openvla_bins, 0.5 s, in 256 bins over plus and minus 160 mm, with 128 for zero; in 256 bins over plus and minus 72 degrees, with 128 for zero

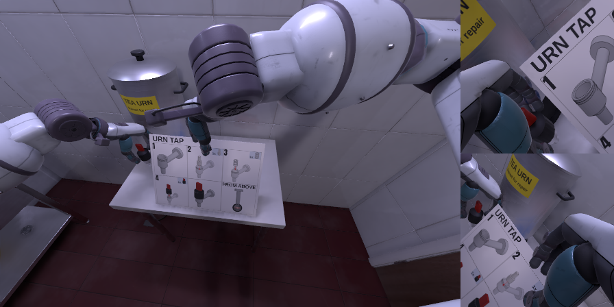R -78 -31 428, -3 64 77, -40 -71 58, 36, tips 21 30 153, 33 86 154, 9 87 154. L -342 -2 608, 0 68 73, -39 67 -63, 53, tips 22 -21 153, 34 -94 154, 9 -95 154. Base. Camera 629, 0 -68 -74

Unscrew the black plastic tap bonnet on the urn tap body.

128 128 128 128 128 128 79 128 128 128 128 128 128 128 128 128 128 128 128 128 128 128 78 128 125 128 128 132 128 128 134 128 128 128 128
